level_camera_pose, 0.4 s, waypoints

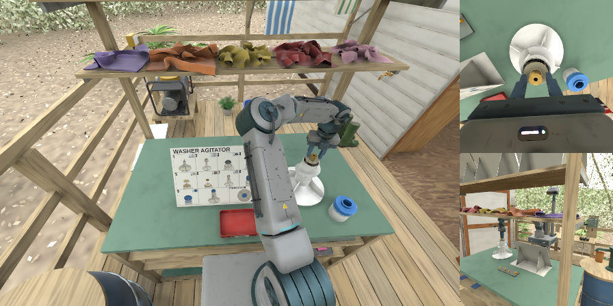R 379 576 550, 0 100 1, 97 0 -22, 39. Base. Camera 824, 0 71 70, 100 0 0
R595644388500600501597500478039 B500500500

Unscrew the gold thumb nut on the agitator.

R595644388500600501596500473000
